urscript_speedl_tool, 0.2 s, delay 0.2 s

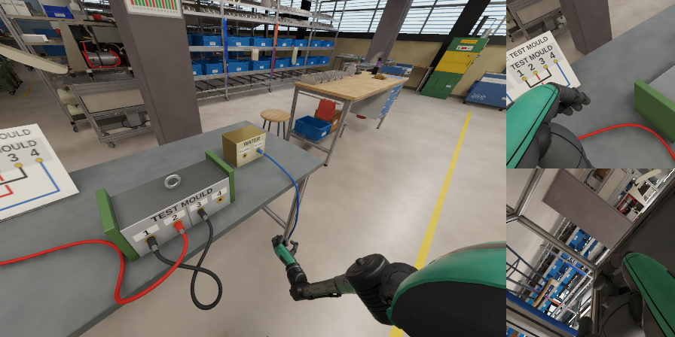R 189 735 418, 42 7 91, -91 1 42, 22, tips 17 21 106, 17 73 108, 6 43 74, -10 40 66, -22 39 59. L -455 197 98, 35 92 17, 43 0 -90, 96, tips 15 12 123, 21 -106 124, 4 -106 126, -13 -106 122, -28 -105 102. Base. Camera 1314, 3 62 78, 100 -4 0

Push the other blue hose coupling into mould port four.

speedl(in_tool([-0.023, -0.003, 0.104, 0.00, 0.07, 0.00]), a=5) # right
rq_move(197) # right
set_thumb([0.000, 0.000, 0.000]) # right
set_index([0.000, 0.000, 0.000]) # right
set_middle([0.000, 0.000, 0.000]) # right
set_ring([0.000, 0.000, 0.000]) # right
set_little([0.000, 0.000, 0.000]) # right
speedl(in_tool([0.000, 0.000, 0.000, 0.00, 0.00, 0.00]), a=5) # left
rq_move(0) # left
set_thumb([0.000, 0.000, 0.000]) # left
set_index([0.000, 0.000, 0.000]) # left
set_middle([0.000, 0.000, 0.000]) # left
set_ring([0.000, 0.000, 0.000]) # left
set_little([0.000, 0.000, 0.000]) # left
set_base([0.000, 0.000, 0.00])
